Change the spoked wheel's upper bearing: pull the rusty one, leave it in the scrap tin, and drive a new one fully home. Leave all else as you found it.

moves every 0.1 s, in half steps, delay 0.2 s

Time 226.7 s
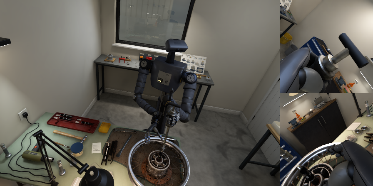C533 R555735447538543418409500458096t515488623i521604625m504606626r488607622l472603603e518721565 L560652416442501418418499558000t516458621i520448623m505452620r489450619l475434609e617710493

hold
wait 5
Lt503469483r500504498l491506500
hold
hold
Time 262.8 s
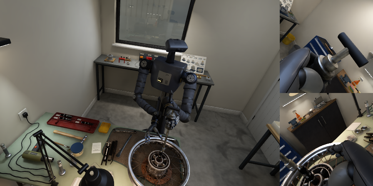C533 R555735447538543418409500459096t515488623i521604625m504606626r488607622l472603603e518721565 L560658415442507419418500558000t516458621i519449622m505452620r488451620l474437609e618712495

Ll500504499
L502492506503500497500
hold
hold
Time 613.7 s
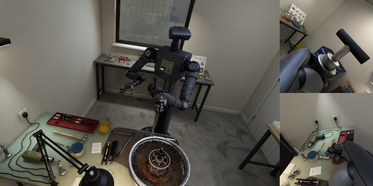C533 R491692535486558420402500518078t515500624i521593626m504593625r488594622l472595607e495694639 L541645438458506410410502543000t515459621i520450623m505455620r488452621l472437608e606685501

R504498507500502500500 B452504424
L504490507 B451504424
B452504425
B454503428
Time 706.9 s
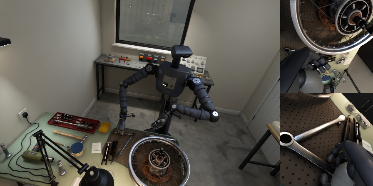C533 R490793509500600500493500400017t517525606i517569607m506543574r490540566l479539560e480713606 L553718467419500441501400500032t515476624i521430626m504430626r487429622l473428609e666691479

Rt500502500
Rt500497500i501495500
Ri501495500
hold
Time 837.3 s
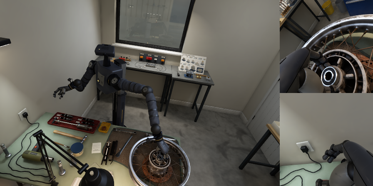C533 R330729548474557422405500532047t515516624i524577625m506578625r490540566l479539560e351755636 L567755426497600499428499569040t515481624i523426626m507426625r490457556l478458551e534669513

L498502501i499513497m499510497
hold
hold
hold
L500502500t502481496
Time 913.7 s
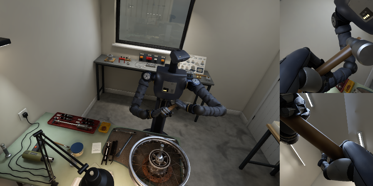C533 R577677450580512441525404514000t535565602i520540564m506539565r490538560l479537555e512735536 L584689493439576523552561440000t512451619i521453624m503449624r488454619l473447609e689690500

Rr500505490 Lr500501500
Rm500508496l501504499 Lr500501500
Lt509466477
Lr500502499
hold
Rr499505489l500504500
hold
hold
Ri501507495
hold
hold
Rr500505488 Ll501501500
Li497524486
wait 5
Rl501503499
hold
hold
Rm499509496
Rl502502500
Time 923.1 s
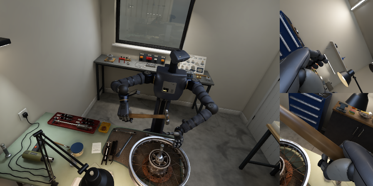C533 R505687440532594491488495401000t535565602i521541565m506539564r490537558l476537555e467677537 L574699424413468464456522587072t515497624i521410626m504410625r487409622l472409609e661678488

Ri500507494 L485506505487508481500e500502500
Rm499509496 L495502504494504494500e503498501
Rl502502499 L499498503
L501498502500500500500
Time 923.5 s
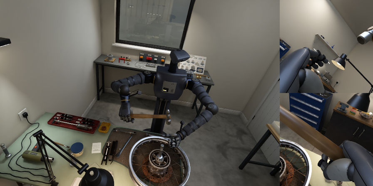C533 R506687439532594491488495401000t535565602i521541565m506539564r490537558l476537555e468677536 L568703425404484476471544585072t515497624i521410626m504410625r487409622l472409609e662680488

Ri500507494r499506492
hold
hold
hold
R501494504m500509497 L503498501
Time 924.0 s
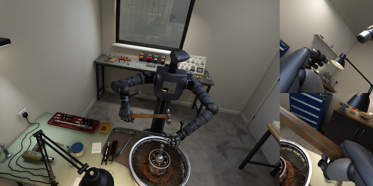C533 R506687439532594491488495401000t535565602i520541565m505539564r490537559l477537555e468677536 L568703425404484476472544585072t515497624i521410626m504410625r487409622l472409609e663680488

Rl501502499
hold
R501494502
hold
hold
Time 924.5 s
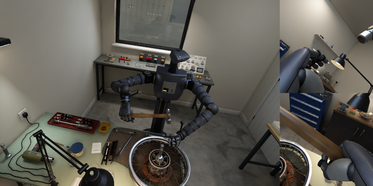C533 R506686440532594491488495401000t535565602i520541565m505539564r490537559l476537554e468677536 L568702425404484476472544585072t515497624i521410626m504410625r487409622l472409609e663680488

R501504502l502502500 L501506502
R501518502i500507493e497524505 L501520502e500520500
R501536502r500506492l503501500e499542503 L501536502e500536500
R500546500e497550505 L500548500e498546501
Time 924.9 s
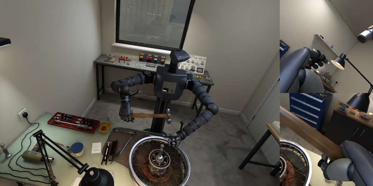C533 R506687440532594491488495401000t535565602i520541565m505539564r490537559l476537554e468677536 L568703425404484476472544585072t515497624i521410626m504410625r487409622l472409609e663680488

R500540500e497544505 L500544500e497542499
R501536502e497542503 L501540502e498540501
R501530502e499538503 L501532502e500536500
R501528502e497536503 L501530502e500532500
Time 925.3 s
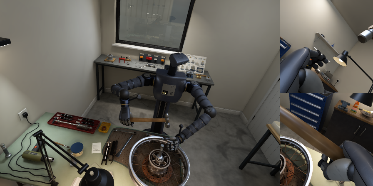C533 R506695439532594491488495401000t535565602i520541565m505539564r490537559l477537555e468686537 L568712425404484476472544585072t515497624i521410626m504410625r487409622l472409609e662689488

R501522502i500506493l502502499e498536501 L501524502e504528499
hold
Rr499506493
hold
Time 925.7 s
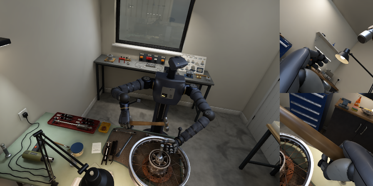C533 R506704440532594491488495401000t535565602i520541565m505539564r491537559l477537555e468694537 L568720426404484476472544585072t515497624i521410626m504410625r487409622l472409609e662697488

hold
hold
R500498500 L495506497
L489512497
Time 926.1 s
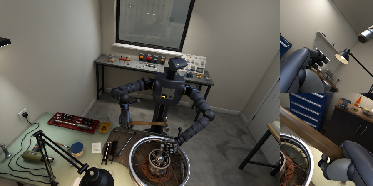C533 R506703440532594491488495401000t535565602i520540565m505539564r490537559l477537554e468694536 L568720426404484476471544585072t515497624i521410626m504410625r487409622l472409609e663697488

L480518498
L473526496
Rr499506492 L464534493
L461536492
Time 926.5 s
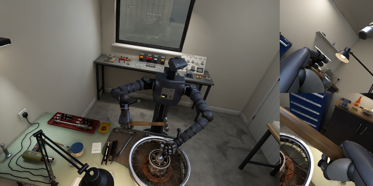C533 R506704440532594491488495401000t535565602i520540565m505539564r490537559l477537554e468694536 L566722425404484476472544585072t515497624i521410626m504410625r487409622l472409609e660699488

L464530493
L468522494e473536507
L473514494e480534509
L477508495e484524508
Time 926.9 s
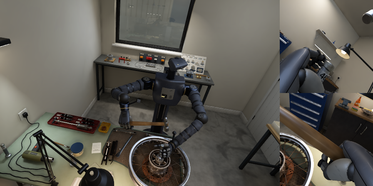C533 R506704439532594491488495401000t535565602i520540565m505539564r490537559l477537554e468694536 L558730423404484477472544585072t515497624i521410626m504410625r487409622l472409609e650706488

L480504496e483518506
Ri501506493 L482504497e487516504
L489502497
L494502500
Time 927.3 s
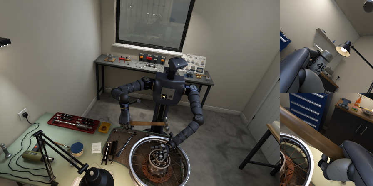C533 R506704440532594491488495401000t535564602i520540565m505539564r490537559l477537554e468694536 L552732422404484476472544585072t515497624i521410626m504410625r487409622l472409609e646712489

hold
hold
hold
L500488500
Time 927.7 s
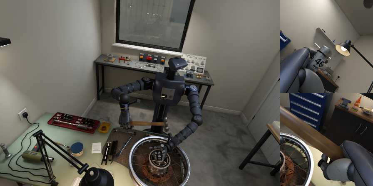C533 R506704439532594491488495401000t535564602i521540565m505539564r490537559l477537554e468694536 L550733421404484476472544585072t515497624i521410626m504410625r487409622l472409609e644714490

Rl502502500 L498480501
Ri500506492 L499484503
Rr499506493 L501492502
hold
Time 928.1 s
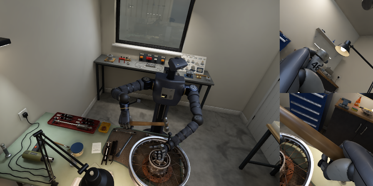C533 R506704439532594491488495401000t535564602i521540565m505539564r490537559l477537554e468694536 L550730421404484476471544585072t515497624i521410626m504410625r487409622l472409609e645713489

hold
Li500499500
L501500502t516491502i501490498m500496501r500499500
Lt545467494i502474492m500483501r499490499l499496498
Lt556441477i503465485m500460494r498474495l496489495
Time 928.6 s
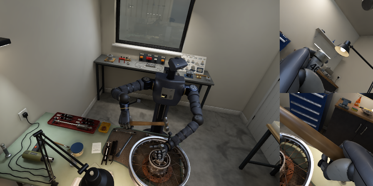C533 R506704439532594491488495401000t535564602i520540565m505539564r490537559l477537555e468694536 L550730421404484476472544585073t515497624i521409626m504410625r487409622l472409609e645712489

Lt538424459i504464480m501452485r496456483l491477486
Lt499427454i504471479m501462482r496462482l489471479
Lt482453469i502483486l491477481
Ri500506493 Lt482474481i501496496m500490491r499491492l496490490
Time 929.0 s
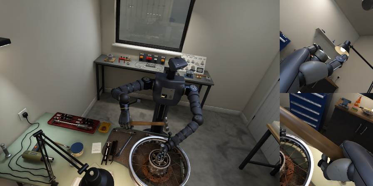C533 R506704440532594491488495401000t535564602i520540565m505539564r490537559l477537555e468694536 L550730421404484476472544585049t577431597i525369609m504364617r485374613l467395602e645712489

Lt493493496i500519514m500503502
Rl501502499 Lt491503506i497572517m500550519r501524515l500508507
Rr499506492 Lt482514519i497596483m500598499r505578513l506544517
Lt470524522i498576453m501596458r507601474l514577497
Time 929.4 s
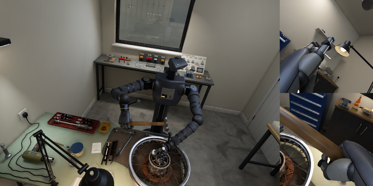C533 R506704439532594491488495401000t535564602i520540565m505539564r490537559l477537555e468694536 L550730421404484476471544585029t572406576i524369607m505355610r483359601l461380589e645712489

Lt472522517i500532450m502558442r506574445l516573462
Lt478513508i500505477r503528445l518537451
Lt487507502i499500493l508506470
Lt492502499m500500493r500500492l500500490
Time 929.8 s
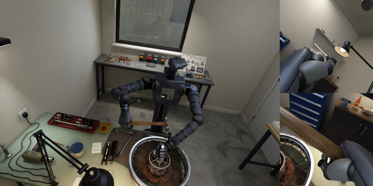C533 R506704440532594491488495401000t535564602i520540565m505539564r490537559l476537554e468694536 L550730421404484476471544585000t541430601i522458570m506460575r490463574l478462576e645712489

Lt496505500i499500495m500500497l500500497
Rl503501499 Lt499503499i499500494m500500497
L502502499500500500500t501504499i500500493m500500496l500500498
Lt500501499
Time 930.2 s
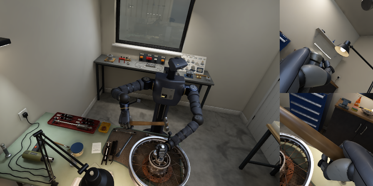C533 R506704440532594491488495401000t535564602i520540565m505539564r490537559l476538554e468694536 L550729421404484476471544585000t533436602i520458569m505461569r490463559l478463556e645712489

Lt499501499i500499492m500499495
Lt499498499i500499491m500499494l500499499
hold
Lt500497499i500499491m500498493
Rm499509496 Li501498490
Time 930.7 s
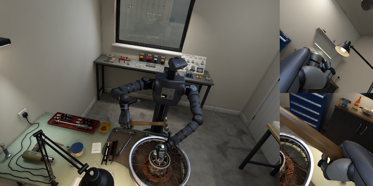C533 R506704440532594491488495401000t535564602i520540565m505539564r490537559l477537554e468694536 L549729421404484476471543585000t534438600i520459568m505461568r490463559l478463555e645712489

Lt500499500m501498492r500500499
Rl502501500 Li501498489
Rm500509496 Lt499499501m500497491
Li501497489
Lt499498501i501497488
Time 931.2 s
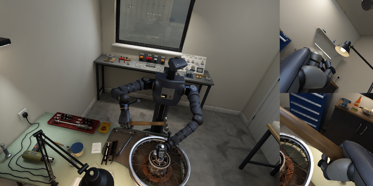C533 R506704440532594491488495401000t535564602i520540565m505539564r490537559l477537554e468694536 L549729421404483476471543585000t535437600i520459567m506461567r490463558l478462554e645712489

Lt499498501m500496490
Rl502502500 Lt499497501
Rr500506492 Lt499496499i501497487r500500501
Lm500496489
hold
Lt499495497m500495489
Li501497487
Lt499495497i501497486m500495488
Rm500509497l501502499
Lt499495497
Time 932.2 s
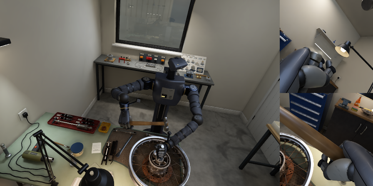C533 R506704440532594491488495401000t535564602i520540565m505539564r490537559l477537555e468694536 L549729422405483475470543585000t536436603i520458567m505461567r490462559l478462554e644712489

Rr499506492
L509504497t498495497i501497486
Lt498496497
hold
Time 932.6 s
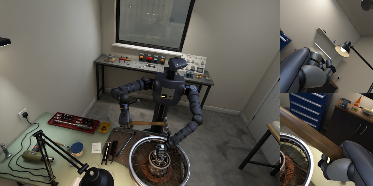C533 R506704440532594491488495401000t535564602i520540565m505539564r490537559l476537555e468694536 L549729422405483475470543585000t537435602i520458567m505461566r490462559l478462554e644712489

Lt498496497m501495488
Lt498496497i502497486
hold
Li502497485
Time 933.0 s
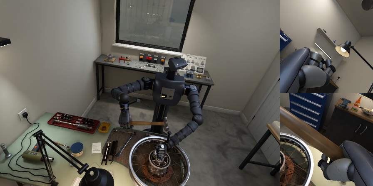C533 R506704440532594491488495401000t535564602i520540565m505539564r490537559l476537555e468694536 L549729422405483475470542586000t537434601i520459566m505461566r490462559l478462554e645712489

hold
hold
Lt498497499
hold
Rl502502499
Li501496485
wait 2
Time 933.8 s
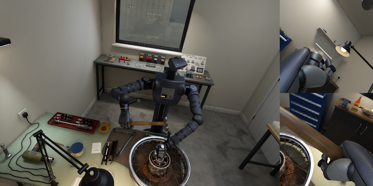C533 R506704440532594491488495401000t535564602i520540565m505539564r490537559l476537554e468694536 L549729422405483475470542586000t537434601i521459566m505461566r490462559l478462554e645712489

hold
hold
Lt497497499i500496485
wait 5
Rm501509497
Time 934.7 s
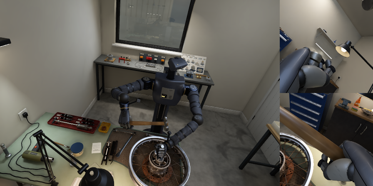C533 R506704440532594491488495401000t535564602i520540565m505539564r490537559l476537554e468694536 L549729422405483475470542586000t536435602i520459566m505461565r490462559l478462554e645712489

hold
Lt497497498m502494489
Rr499506493
Rm499509497
hold
Li501496486
hold
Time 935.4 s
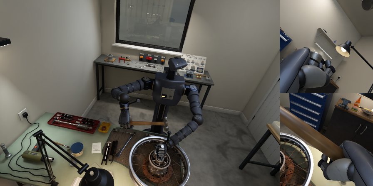C533 R506704440532594491488495401000t535564602i520540565m506539564r490537559l476537554e468694536 L549729422405483475470542586000t536435602i520459566m506460565r490462559l478462554e645712489

Lm501495488
hold
Rl502501499 Lt498496498
L509496495
Rm500509496 L509490495
L509486495
L509486497
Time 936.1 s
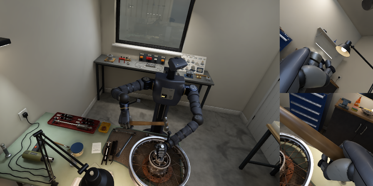C533 R506704440532594491488495401000t535564602i520540565m505539564r490537559l476537554e468694536 L549729422405483475470542586000t536435602i520459566m506460565r490462559l478462554e645712489

Rl502502500 L509486495
L509486495492502494500
Rr499506492 L509486495487502494500m500496492
L505486496485502494500t499497498
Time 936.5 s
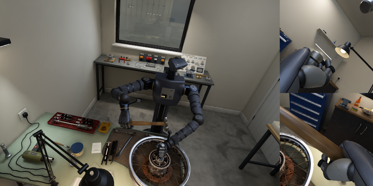C533 R506704440532594491488495401000t535564602i520540565m506539564r490537559l476537554e468694536 L550727421405483475470543585000t535434601i520459561m506458561r490462559l478462554e646711489

L503488497483502493500
L503492497480500492500m500497492
L505496496481500494500t499498499i501496491m500497493
L505502496484500495500
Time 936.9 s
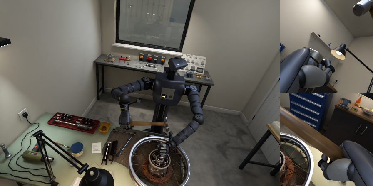C533 R506704439532594491488495401000t535564602i520540565m506539564r490537559l476537554e468694536 L551725420404484478473554580000t535434601i520459561m506458561r490462559l478462554e645710489

L504502499488498496500i502496492m499498493
L502502499492498496500m499498494
L502502499495500497500i502495493
L501502502
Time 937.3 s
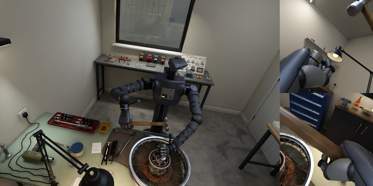C533 R506704439532594491488495401000t535564602i520540565m506539564r490537559l476537554e468694536 L552725419403485479474564573000t535434601i521459561m506458561r490462559l478462554e643711489

Lt498499499m500499495
Li501495494
Lm500499496
Rm499509497
Li501495495m500500497
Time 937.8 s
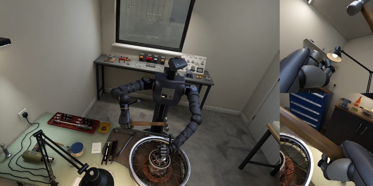C533 R506704439532594491488495401000t535564602i520540565m506539564r490537559l476537554e468694536 L552726419403485479475565572000t535434601i521459561m505458561r490462559l478462554e642712489

Lt499499500
L499496503503500501500m500500498
L497496505506500504500i501496496
L496496508506500506500m500501498
L496494508507500508500m500501499
L496496508509500508500i501496497
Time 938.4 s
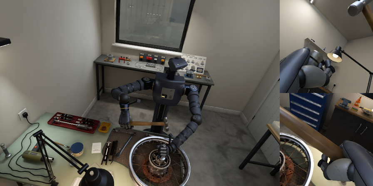C533 R506704439532594491488495401000t535564602i520540565m505539564r490537559l476537554e468694536 L551726419404483479473562574000t535434601i521458562m505458562r490462559l478462554e642712489

Rm500509497l502501499 L496498506506500506500m500502500
L499500503503500503500
L499500503503500501500t499499500m500502501
L501502502
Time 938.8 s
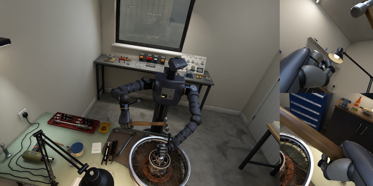C533 R506704439532594491488495401000t535564602i520540565m505539564r490537559l476537554e468694536 L550726420405478478469557577000t535434601i521457563m505459562r490462559l478462554e641714490

Lm500500501
Lm500499501
Li500498497
Rm500509496
Rl502502500
hold
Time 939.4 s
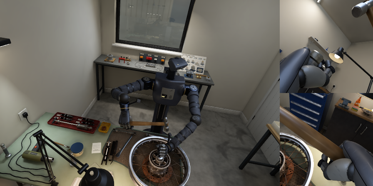C533 R506704439532594491488495401000t535564602i520540565m505539564r490537559l476537554e468694536 L550726420405478478469556577000t535435602i521457563m505460563r490462559l478462554e641714490

Lt499499499i501499497
L501498504502500499500
L501498504504500499500
Rr500506492 L501500502503500497500
L501502502503500497500i500499498
L501502502
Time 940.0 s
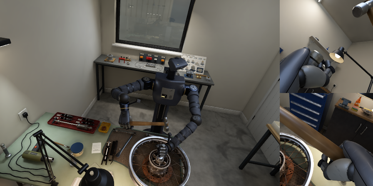C533 R506704439532594491488495401000t535564602i520540565m505539564r490537559l476537555e468694536 L550726421405479477469554578000t535435602i521457563m505460563r490462559l478462554e642714490

L501502502
Rm500509497 L501502502i500500498
L501502502t499498499
Rr499506492 L501502502502500499500
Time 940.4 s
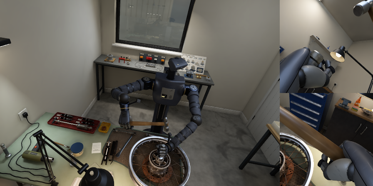C533 R506704439532594491488495401000t535564602i520540565m505539564r490537559l476537555e468694536 L550727421405480477469554578000t535435602i521457563m505460564r490462559l478462554e642714490

hold
hold
L501502502t499500500i500501500
Lt499506506i500506511m500501505
Lt496522518i500501538m500499524r500504512l501503505
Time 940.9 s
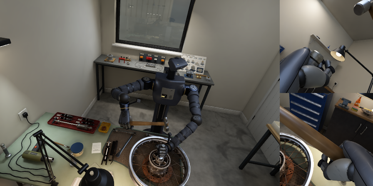C533 R506704440532594491488495401000t535564602i520540565m506539564r490537559l476537555e468694536 L550727421405480477470553579000t535435602i520458564m505460564r490462559l478462554e642714490

Lt491546524i502472559m499474553r499492543l501503527
Lt486558517i504436550m499441555r495454561l498479550
Lt485552505i501435525r498435549l491442546
Ri501506493 Lt488532497i499463502r498439520l492436523
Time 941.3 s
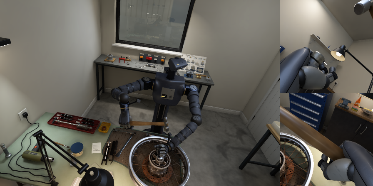C533 R506704439532594491488495401000t535564602i520540565m506539564r490537559l476537555e468694536 L550728421405481477470553579000t533456619i520461600m505459590r490467574l479466562e642714490

Lt493518496i498489498m500483500r500468501l496452498
Rl502501499 Li499495498m500489499r500486498l501483495
Ll501493497
Lt500499500i499500500m500500499r500499499
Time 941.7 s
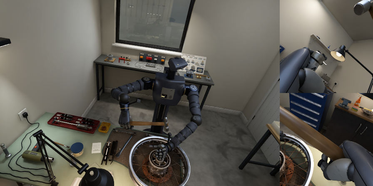C533 R506704440532594491488495401000t535564602i521540565m506539564r490537559l476537555e468694536 L550728421405480477470553579092t516508624i521398625m504402626r487398623l471404606e642714490

L503500503t500496501i500502500m500504500r500504500l500501500
L509502503t500489503i500505501m500506501r500505500l500501501
L516506505504500499500t500498501i500501500m500502501
Rl502502499 L524512509510500499500t500499500m500501500r500501500l500501501
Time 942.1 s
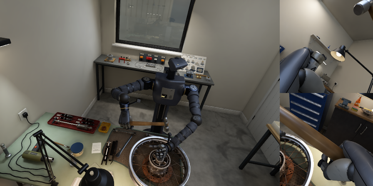C533 R506704439532594491488495401000t535564602i521540565m506539564r490537559l477537554e468694536 L550728421405480477470553579096t515510624i521398625m504397625r487395622l472398604e643714490

Ri500507493 L530514509520502496500t500499499i500503499m500504499r500505500l500503501
L533516510528502495500t500496500i500505500m500505500r500505500e553474495
L531514511532502494500t500489500i500511500m500512500r500512500l500508503
Rl502502500 L529512511535502492500t500489500i500511500m500512500r500512500l500506502
